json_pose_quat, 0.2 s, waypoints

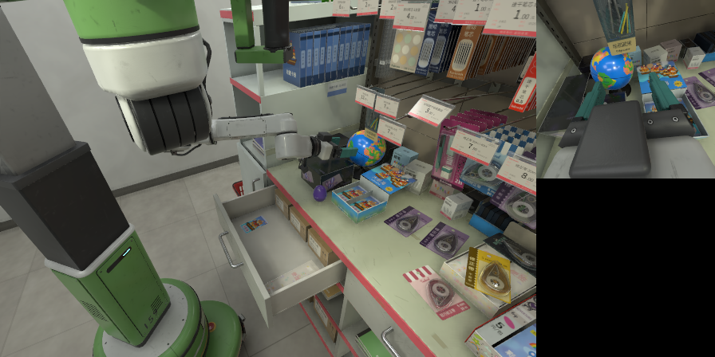R 558 518 1053, 68 68 -26, 71 -71 0, 80. Camera 607 -300 1491, -31 76 -57, 94 34 -7
{"arm": {"position": [0.558, 0.518, 1.053], "rotation": [0.231, -0.734, -0.304, -0.562], "gripper": 0.080}}

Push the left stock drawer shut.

{"arm": {"position": [0.518, 0.482, 1.031], "rotation": [0.205, -0.780, -0.322, -0.496]}}
